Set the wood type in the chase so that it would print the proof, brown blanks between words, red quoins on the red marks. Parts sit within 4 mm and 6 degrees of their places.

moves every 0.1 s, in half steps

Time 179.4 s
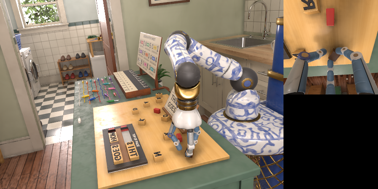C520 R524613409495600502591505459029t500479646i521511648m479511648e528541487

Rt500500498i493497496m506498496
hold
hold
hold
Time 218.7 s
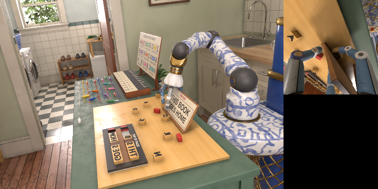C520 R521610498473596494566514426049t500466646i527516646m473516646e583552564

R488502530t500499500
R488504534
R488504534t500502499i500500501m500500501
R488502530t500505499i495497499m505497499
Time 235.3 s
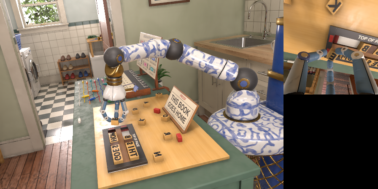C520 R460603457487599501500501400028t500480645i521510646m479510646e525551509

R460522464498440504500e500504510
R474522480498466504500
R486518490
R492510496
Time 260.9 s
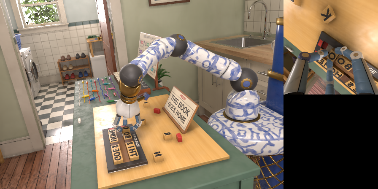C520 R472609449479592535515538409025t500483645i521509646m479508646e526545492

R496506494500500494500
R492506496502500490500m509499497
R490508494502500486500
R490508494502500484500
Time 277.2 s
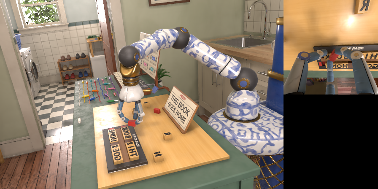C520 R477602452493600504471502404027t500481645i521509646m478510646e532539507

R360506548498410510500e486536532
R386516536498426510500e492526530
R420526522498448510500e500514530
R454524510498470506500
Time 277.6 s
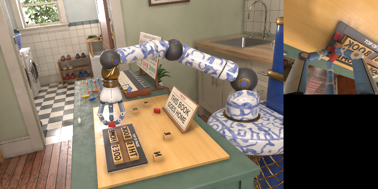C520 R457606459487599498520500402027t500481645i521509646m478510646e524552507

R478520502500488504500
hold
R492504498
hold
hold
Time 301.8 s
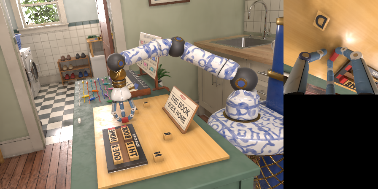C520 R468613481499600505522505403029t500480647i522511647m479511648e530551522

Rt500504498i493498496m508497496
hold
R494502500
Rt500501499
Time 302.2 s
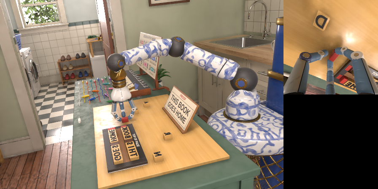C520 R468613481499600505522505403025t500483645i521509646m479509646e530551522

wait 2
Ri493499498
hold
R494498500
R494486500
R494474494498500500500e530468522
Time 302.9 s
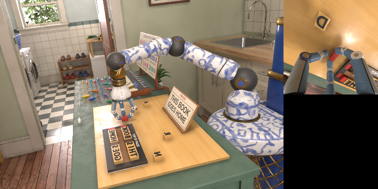C520 R468611481499600505522505403025t500484644i521509646m479509646e530550522

R494462480496500504500e532464520
R494460464496500508500
R496470440494500512500
R496486424492500514500
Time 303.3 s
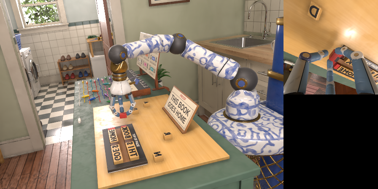C520 R468604471492600502522503403025t500484644i521509646m479509646e531547519

R496508430492500512500
R496522448492500510500
R494526474e522484526
R494520490e522484528
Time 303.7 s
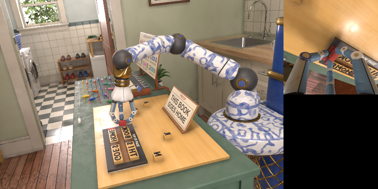C520 R468608462487599498522501402025t500484644i521509646m479509646e530547517

Re526478526
hold
hold
hold
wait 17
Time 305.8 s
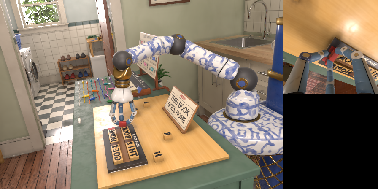C520 R468608462486599498522501402025t500484644i521509646m479509646e530548518

R494506492502498502500t500499501i494500499m506500498
R492510486504496502500t500499500i493499498m507499497
R494510486504496500500
R496508492
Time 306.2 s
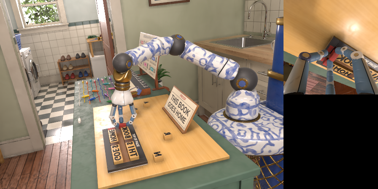C520 R468610460486599500524504403026t500483644i522509646m480509646e529548516

R498508498t500501500m507499498
R498508498
R498506498
R498506500
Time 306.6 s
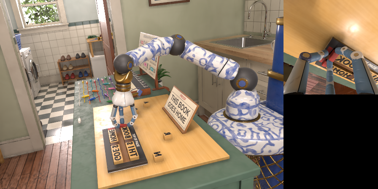C520 R469611460486599500524504403025t500484644i521509646m480508646e529548516

R494508500500500496500
R490508498502500490500
R488508498502500486500
R486508498504500484500
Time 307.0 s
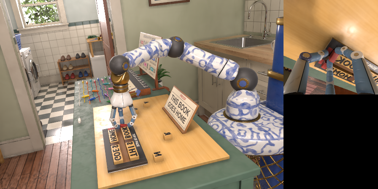C520 R468612460493600501525503403025t500484644i521509646m479508646e527550513

R488508498504500486500
R490508496502500490500
hold
R492506500
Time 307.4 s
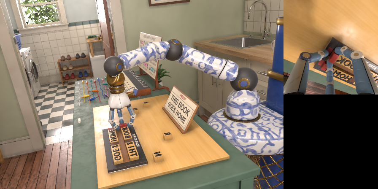C520 R468612460499600503525503403024t500484644i521508646m480508646e524552509

hold
hold
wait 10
R492502498t500498501i494501499m505500499
R492498498t500499500i493500498m506500498
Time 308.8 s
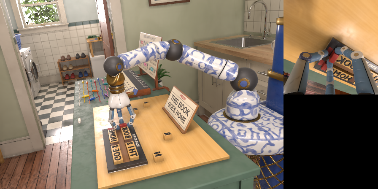C520 R468612460499600503525503403025t500483645i522509646m480508646e524552509

R494490498m507499498
R494484498t500501500
R494484498
R492488498
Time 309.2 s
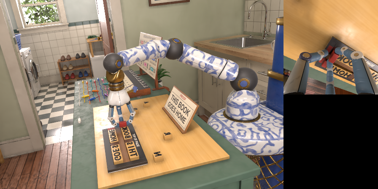C520 R468609460499600503525503403025t500484645i521509646m479508646e525551508

R492494500
hold
hold
hold
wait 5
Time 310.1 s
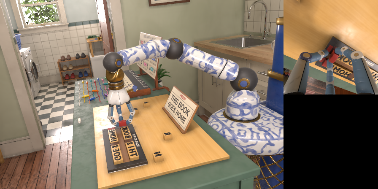C520 R468608460499600503525503403025t500484645i521509646m479508646e525550508

hold
hold
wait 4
R494490504e526472532
R494480512
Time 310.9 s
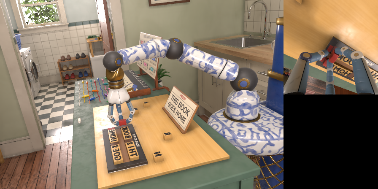C520 R468607461499600503525503403025t500484645i521509646m479508646e525551509

R494476532
R494478552
R494494568
R494514572e546476576
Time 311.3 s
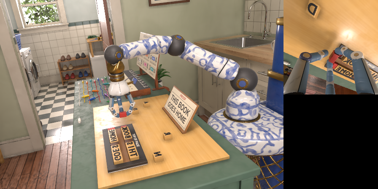C520 R468604473499600503525503403025t500484645i521509646m480508646e528548515

R494532560e540486572
R494540540
R494538520
R494530508
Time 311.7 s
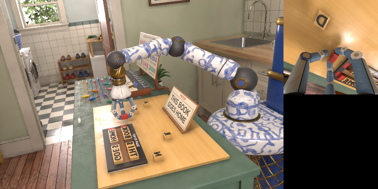C520 R468612481499600503525503403025t500484645i521509646m480508646e530551523

R494520500
R494514498
R494510500
R494506500
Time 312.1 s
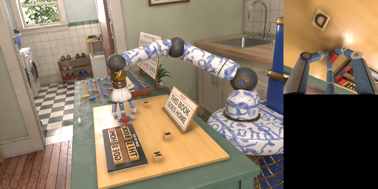C520 R468614481499600503525503403025t500484645i521509646m480508646e530552523

R494504498
hold
hold
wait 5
R492500500t500499500m507500498
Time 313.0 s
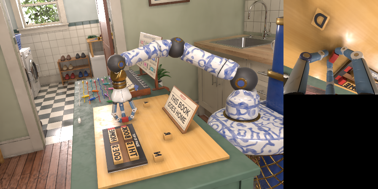C520 R468614481499600503525503403025t500484645i521509646m480508646e530552523

R490500502t500495501i497501499m503502499
Rt500489501i502504500m497505500
Rt500487502i505506501m494507501
Rt500490501i505506501m494506501
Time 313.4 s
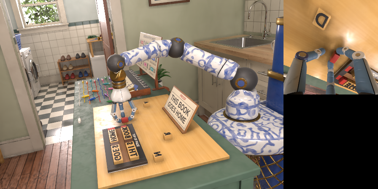C520 R468614481499600503525503403039t500473647i524513647m476514646e530552523

Ri504504500
Ri502501500m498501500
hold
R494500498
R494490498
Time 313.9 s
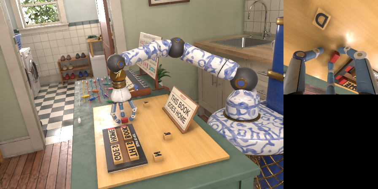C520 R468614481499600503525503403046t500469647i527515647m473516647e530552523

R494478498
R494470496502502502500
R494466494
R494476494502500500500
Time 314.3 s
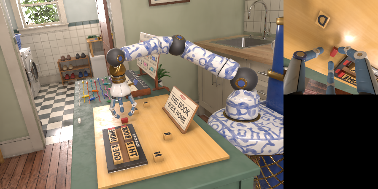C520 R468607480498600504524505403046t500469647i527515647m473516647e531549521

R494488494
hold
hold
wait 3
R492508504500496500500e528482532
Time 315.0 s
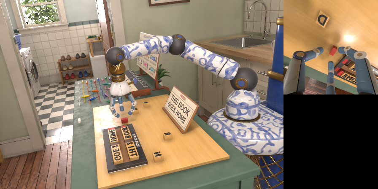C520 R468606480499600505524505403046t500469647i527515647m473516647e530548520

R490518508500494500500
R490526508500496500500
R492530504t500503500i497499500m502498500
R494524502t500509500i492496500m507496500
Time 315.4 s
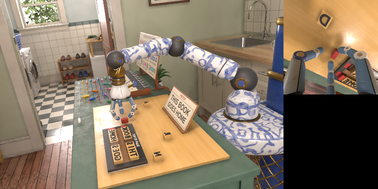C520 R467611481498600505527506404045t500470647i527515647m473515647e530551522

R494514500t500512500i489494500m510494500
R494506498t500503500i497498500m503498500
Rt500503498i495497497m505497497
Rt500502498i493497497m507497497
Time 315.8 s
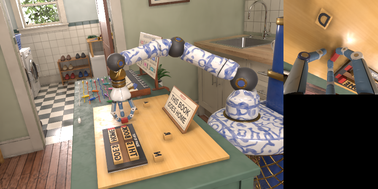C520 R467613481498600505527505404031t500478646i521511647m478511647e530551522

Rt500505498i491496497m509496497
Rt500504499
hold
Ri492498497
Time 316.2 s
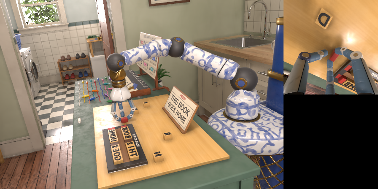C520 R467613481498600505527506404025t500483644i521509646m479509646e530551522

hold
hold
hold
R494490500
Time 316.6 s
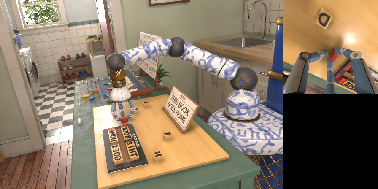C520 R467613481498600505527506404025t500483644i521509646m479509646e530551522

R494476498
R494464484498500502500
R494460468496502506500
R496468444492504510500e532458512
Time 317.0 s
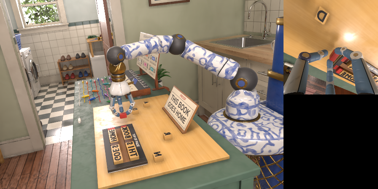C520 R467605476495600503526505404025t500483644i521508646m479509646e531548520

R498484424490506514500e528464510
R496506428492506514500
R496522444494506510500
R496526468494502506500
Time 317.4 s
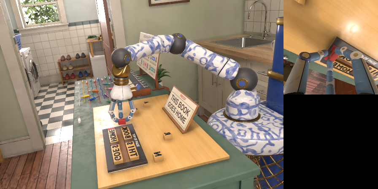C520 R467606462487599499522502402025t500483644i521508646m479509646e530547517

R494522486
R494512498
hold
hold
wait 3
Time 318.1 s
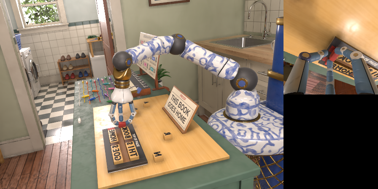C520 R467608462486599498522501403025t500483644i521508646m479509646e530547517

hold
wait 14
R492506492502502500500
R492510486504502502500i493499498m507499498
R494510488504502502500m508499497
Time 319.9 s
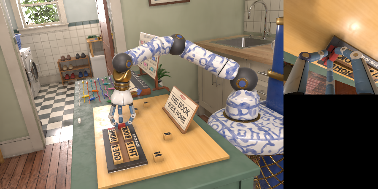C520 R467610460485599500521503402025t500483644i521509646m479509646e529547515

R496508496i492499497
R498508498
R498508498
R498508498
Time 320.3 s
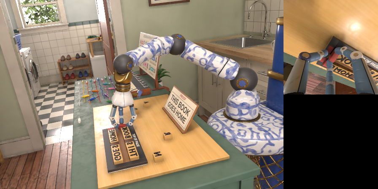C520 R468611460485599501521504402025t500483644i521508646m479508646e529547515

R496506500500500498500i492499498
R494508500500500494500
R490510498500500490500
R488510496502500486500
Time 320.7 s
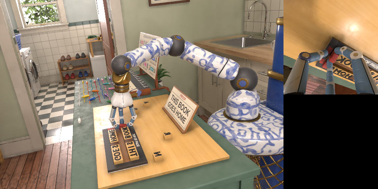C520 R468612460490599501521503402025t500483644i521507646m479508646e528548514

R486512498504500484500
R488512498504500486500
R490510500502500490500
R490510500
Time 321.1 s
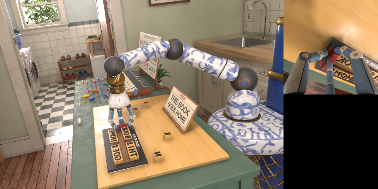C520 R467612460499600503522503402024t500483644i521507646m480508645e525551509

hold
Rm506500499
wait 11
R492506498t500499500i493501498m504501499
R492502498i492501498m505500499
R490494498t500500501i491500498m506500499e522474526
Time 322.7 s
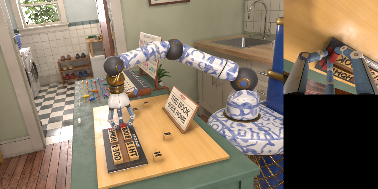C520 R467612460499600503522503402025t500483644i522507646m481508645e525552509

R492486500t500501500
R492484498
R494488498
hold
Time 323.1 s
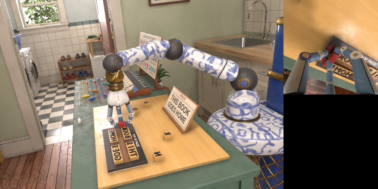C520 R467609460499600503522504402025t500483645i521508646m479509646e525551508

R494500500
hold
hold
hold
hold
R492500498
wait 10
R494492498
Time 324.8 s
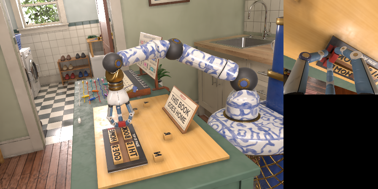C520 R467609460499600504522504402025t500484644i521508646m479509646e525551508

R494480502
R492474514
R490476532
R488492560
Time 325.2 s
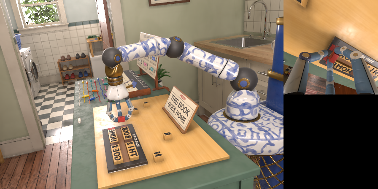C520 R467604464499600503521504402025t500484644i521508646m479509646e526549509

R488512578e542478578
R488530574
R488540558
R492538532
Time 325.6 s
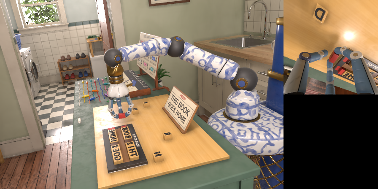C520 R466609479499600503522504402025t500484644i521508646m479509646e529551519

R492530512
R492520500
R494514498
R494510500
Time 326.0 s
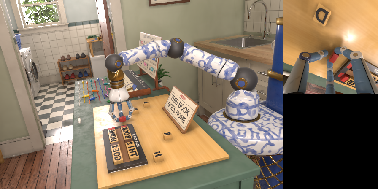C520 R466614480499600503522504402025t500484644i521508646m479509646e529552521

R494506500
hold
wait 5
R492502500t500499500i493500497m507500497
Rt500494501i498502499m502502499
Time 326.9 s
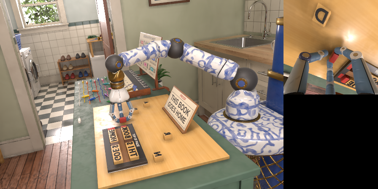C520 R466614480499600503522504402025t500483644i521508646m479509646e529552521

Rt500488502i503506500m496505500
R492500498t500487502i506507501m494506501
Ri506507500m494506500
Ri504504500m496503500
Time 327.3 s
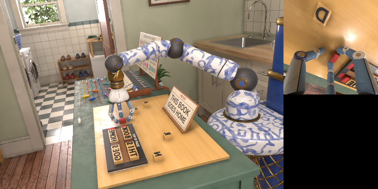C520 R465614480499600503522504402043t500470647i526514647m474514647e529552521

R494502500i501501500m499501500
hold
R494500500
R494490500
R494480498
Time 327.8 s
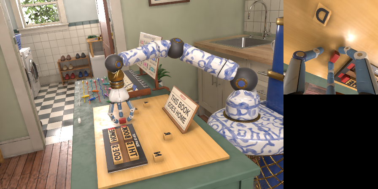C520 R465613481499600503522504402046t500469647i527515647m473515646e529552521

R494470496502500498500
R494466494e526464512
R492476492502500500500
R492490496
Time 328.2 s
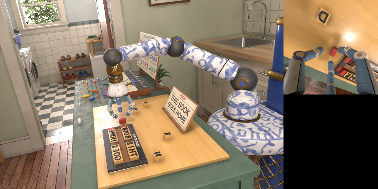C520 R465607480499600505522505402046t500469647i527515647m473515646e529550518

R494496496500498500500
R494500498
hold
hold
hold
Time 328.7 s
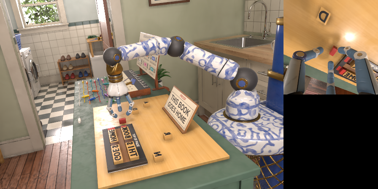C520 R465606479499600505522505403046t500469647i527515647m473515646e529550518

R492508504
R492518506
R492526506
R492530502t500503500i498499500m502499500
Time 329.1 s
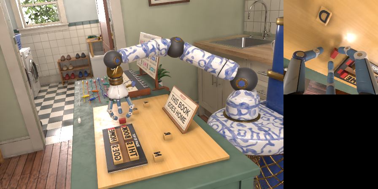C520 R465610480499600505522505403046t500469647i527515647m473515646e528551519

R492524502t500509500i493496500m507496500
R492514500t500512500i490494500m510494500
R494506500t500506500i495497500m505497500
Rt500503498i495497498m504498498
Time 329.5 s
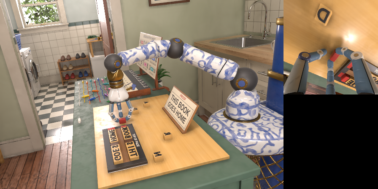C520 R465613481499600505522505403030t500479647i522511647m479511647e528552520

Rt500502498i493497497m506498497
Rt500502498i493497497
Ri494498497
hold
